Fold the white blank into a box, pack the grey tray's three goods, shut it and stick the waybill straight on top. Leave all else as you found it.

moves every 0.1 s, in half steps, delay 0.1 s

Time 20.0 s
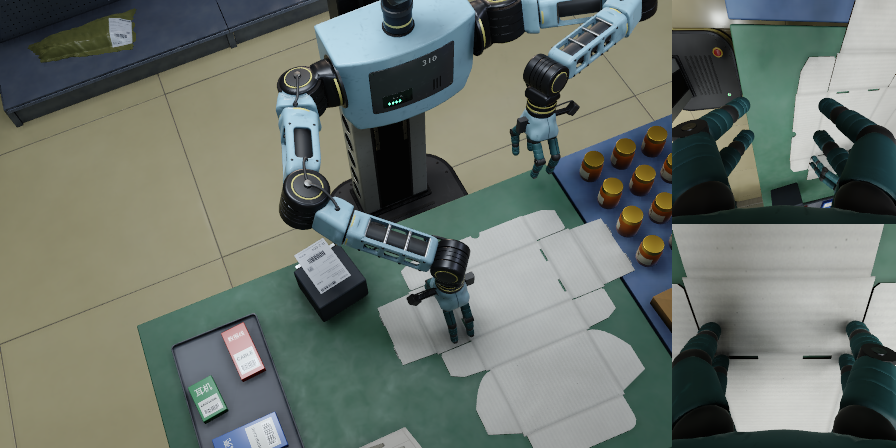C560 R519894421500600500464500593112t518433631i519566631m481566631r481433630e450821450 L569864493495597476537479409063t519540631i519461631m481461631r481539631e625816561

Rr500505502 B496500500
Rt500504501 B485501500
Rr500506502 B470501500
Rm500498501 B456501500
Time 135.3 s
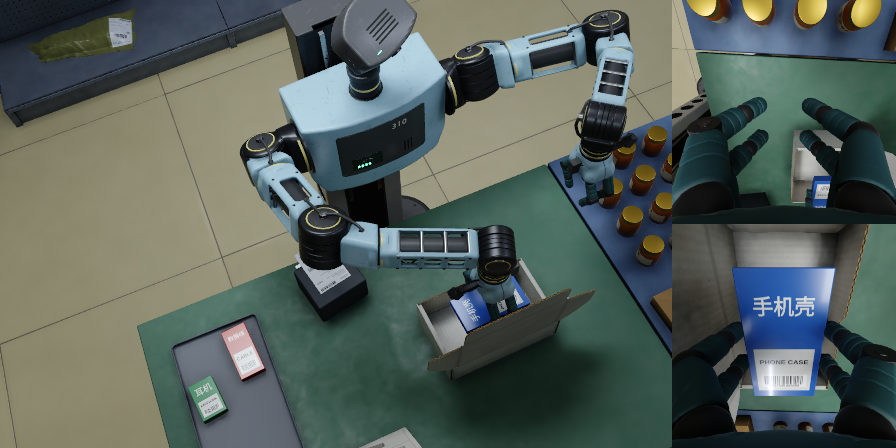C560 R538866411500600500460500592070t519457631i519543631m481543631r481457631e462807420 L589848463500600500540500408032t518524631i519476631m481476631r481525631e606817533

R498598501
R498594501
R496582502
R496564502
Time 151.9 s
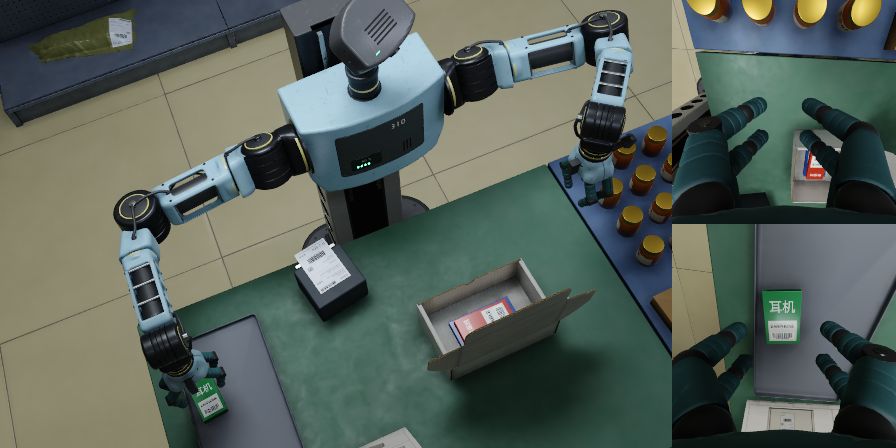C560 R390873376500600500588500547067t519458631i519542631m481542631r481459631e368828448 L589848462500600500540500408032t518524631i519476631m481476631r481525631e606817533

R501592502500498500500t500501500i500499500m500499500r500501500
R501580502
R502556504
R507534505
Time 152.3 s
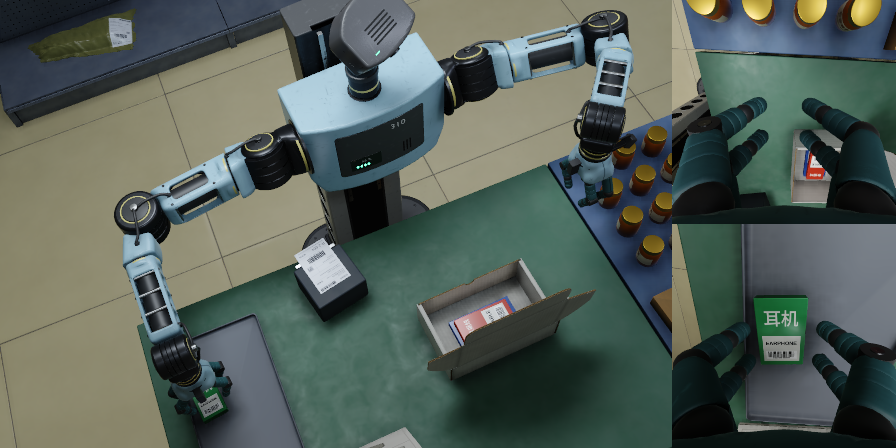C560 R391887376500600500588500548062t519460631i519539631m481539631r481461631e368829448 L589848462500600500540500408032t518524631i519476631m481476631r481525631e606817533

R511518508
R513510509
R510512506
R504514505
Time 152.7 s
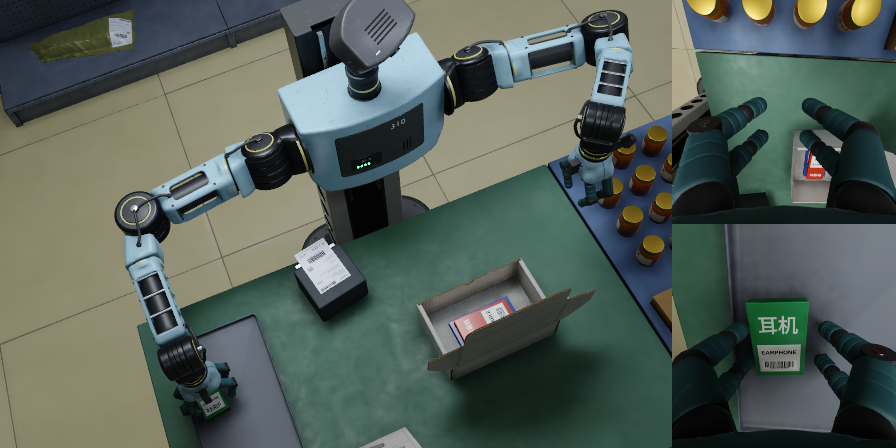C560 R392891377500600500588500548064t519460631i519540631m481540631r481460631e367829449 L589848462500600500540500408032t518524631i519476631m481476631r481525631e606817533

R502512504
hold
hold
hold
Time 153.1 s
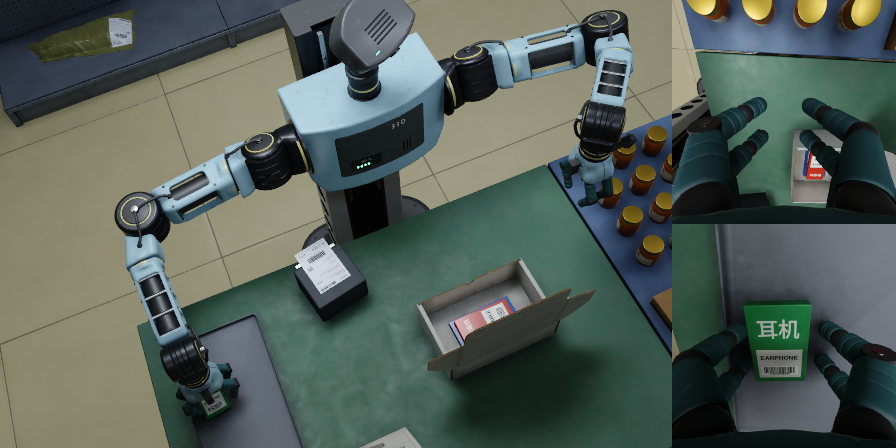C560 R393893377500600500588500548064t519460631i519540631m481540631r481460631e367829449 L589848462500600500540500408032t518524631i519476631m481476631r481525631e606817533

Rt500506500i500494500m500494500r500506500
Rt500512500i500488500m500488500r500512500
Rt500508500i500492500m500492500r500508500
Ri500494499m500494499r500506499
Rt500505499i500490498m500490498r500510498
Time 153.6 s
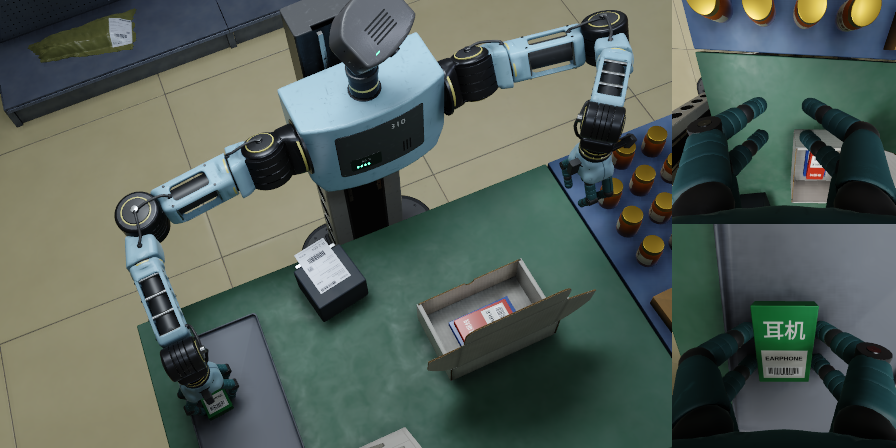C560 R393893377500600500588500548051t519467631i519534631m481534631r481466631e367829449 L589848462500600500540500408032t518524631i519476631m481476631r481525631e606817533

Rt500508498i500486497m500486497r500513497
R501492502m500487498r500513498
R501464502t500507499
R504432503
R521406507498494501500i500488498
R546400513498486501500
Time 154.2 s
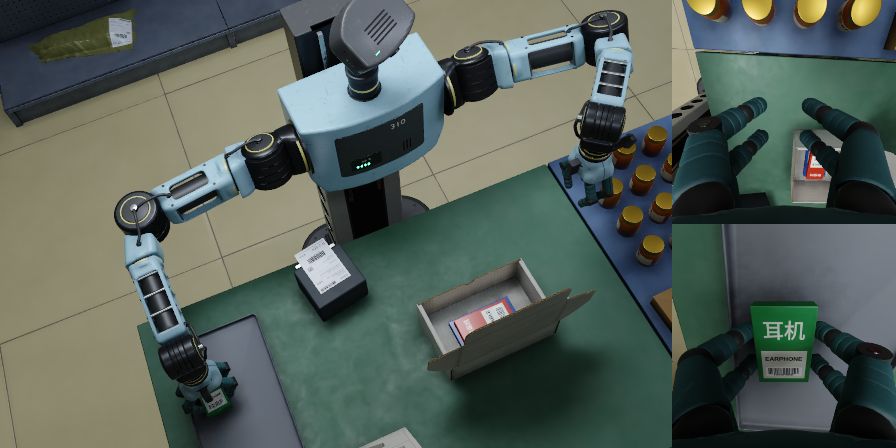C560 R393888377500600500588500548050t519467630i519533631m481533631r481467631e367829449 L589848462500600500540500408032t518524631i519476631m481476631r481525631e606817533

R588422521496474502500
R628452529495464503500
R654474536495456504500
R662484541495452504500
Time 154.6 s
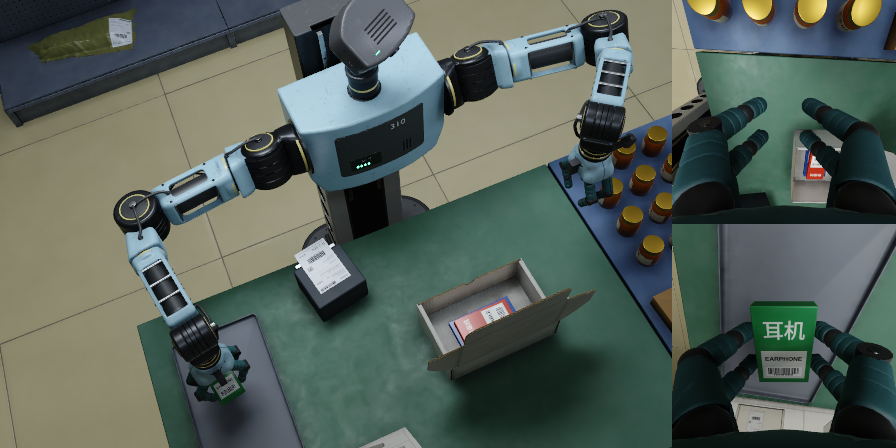C560 R405875380499600497581502558050t519467631i519533631m481533631r481467631e368827447 L589848462500600500540500408032t518524631i519476631m481476631r481525631e606817533

R665486542496450502500
R668488542498450501500e553464427
R668488542498450501500e567460418
R667488541498450501500e583456415
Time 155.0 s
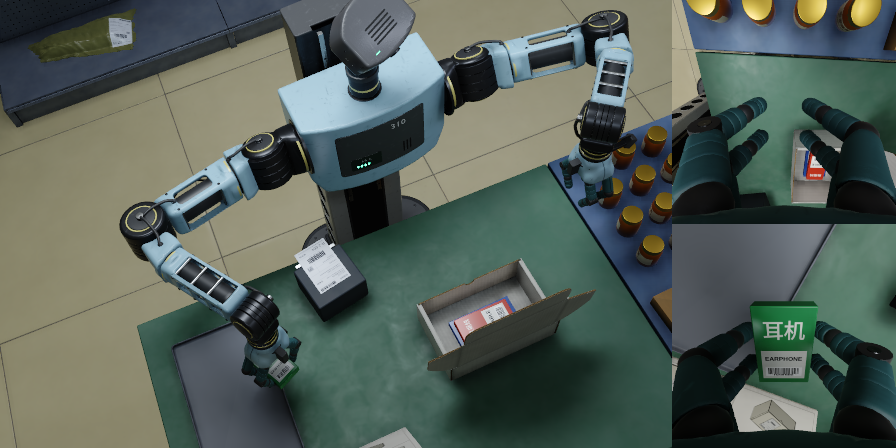C560 R433872386498600495562506578050t519467631i519533631m481533631r481467631e374823437 L589848462500600500540500408032t518524631i519476631m481476631r481525631e606817533

R668488542500450500500e597454417
R668488542500450500500
R665488542500452500500
R665486542502452499500
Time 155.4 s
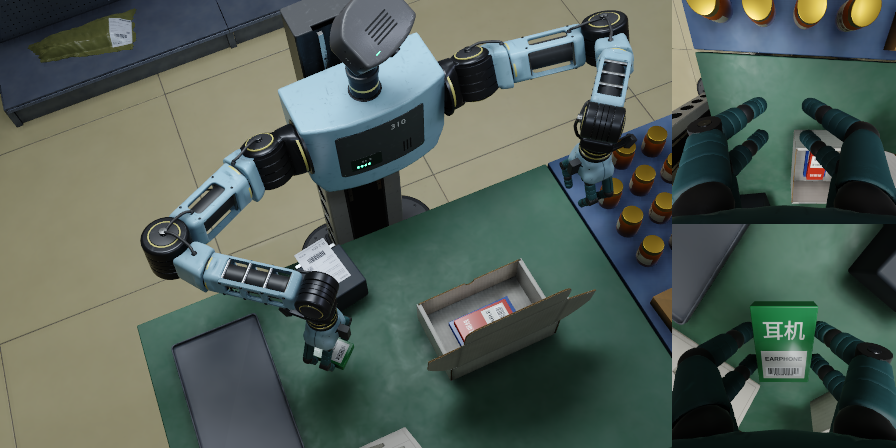C560 R461870393498600493537507593050t519467631i519533631m481533631r481467631e390816423 L589848462500600500540500408032t518524631i519476631m481476631r481525631e606817533

R667488541502450499500
R668488542504450498500
R668488542504450498500e655482471
R667488541504452498500
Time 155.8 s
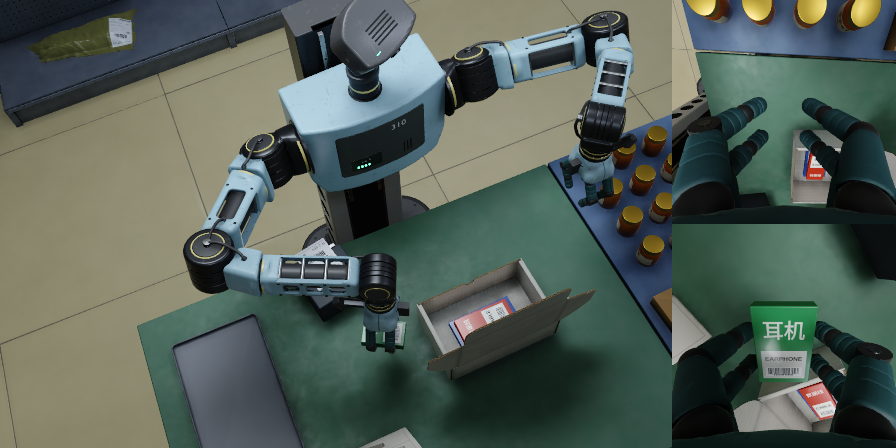C560 R488868399499600494509506599050t519467631i519533631m481533631r481467631e413811413 L589848462500600500540500408032t518524631i519476631m481476631r481525631e606817533

R667488541504452498500
R667488541506452499500
R667488541506450499500
R658488541506454499500
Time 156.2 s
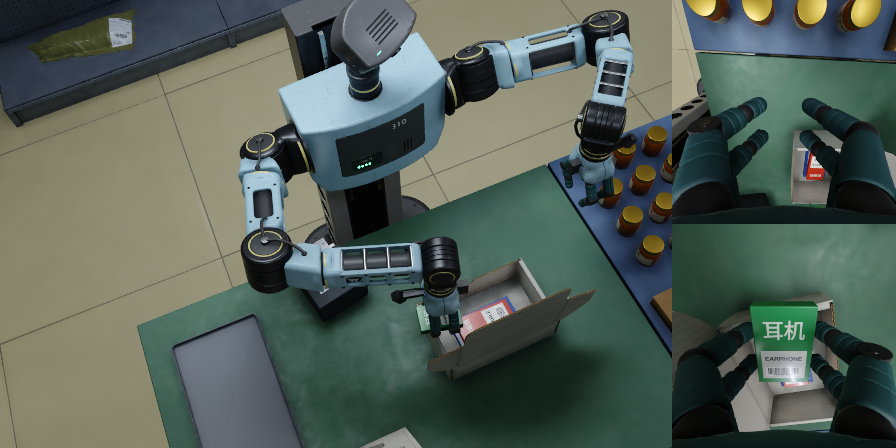C560 R516866406499600497482503598050t519467631i519533631m481533631r481467631e440809412 L589848463500600500540500408032t518524631i519476631m481476631r481525631e606817533

R611492530504466498500
R558496518
hold
hold
